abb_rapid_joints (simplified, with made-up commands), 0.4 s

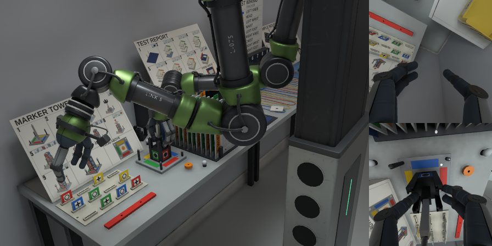R joints -30 3 85 -18 -53 -141, 494 0 82, -2 9 -100, -100 0 3, 45, tips 0 -32 145, 12 31 146, -12 30 146. L joints 37 -16 132 -33 -87 -107, 329 465 263, 29 10 -95, -34 94 0, 50, tips 0 34 145, 12 -33 147, -12 -32 147. Torso joints 845. Base. Camera -380 841 715, 60 -68 -43, -77 -64 -6
T_ROB_R: MoveAbsJ [-29.9,3.4,84.6,-18.3,-53.0,-141.4], v10, fine, tool0;
T_ROB_R: g_MoveTo 45.3;
T_ROB_R: Set_thumb [0.0,-31.9,145.3];
T_ROB_R: Set_index [11.5,30.5,146.4];
T_ROB_R: Set_middle [-11.5,30.4,146.4];
T_ROB_L: MoveAbsJ [36.6,-15.9,132.4,-33.2,-87.4,-107.4], v10, fine, tool0;
T_ROB_L: g_MoveTo 49.6;
T_ROB_L: Set_thumb [0.0,34.0,145.4];
T_ROB_L: Set_index [11.5,-32.9,146.8];
T_ROB_L: Set_middle [-11.5,-32.5,147.0];
Set_torso [844.9];
Set_base [0.0,0.0,0.0];

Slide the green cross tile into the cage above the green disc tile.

T_ROB_R: MoveAbsJ [-29.9,3.2,86.1,-18.0,-54.2,-141.9], v20, fine, tool0;
T_ROB_R: g_MoveTo 49.4;
T_ROB_R: Set_thumb [0.0,-33.5,145.4];
T_ROB_R: Set_index [11.5,33.1,146.3];
T_ROB_R: Set_middle [-11.5,32.9,146.4];
T_ROB_L: MoveAbsJ [35.3,-16.1,131.9,-33.8,-87.5,-106.0], v20, fine, tool0;
T_ROB_L: g_MoveTo 43.1;
T_ROB_L: Set_thumb [0.0,31.0,144.4];
T_ROB_L: Set_index [11.5,-29.9,145.8];
T_ROB_L: Set_middle [-11.5,-29.5,146.0];
Set_base [0.1,0.0,0.0];
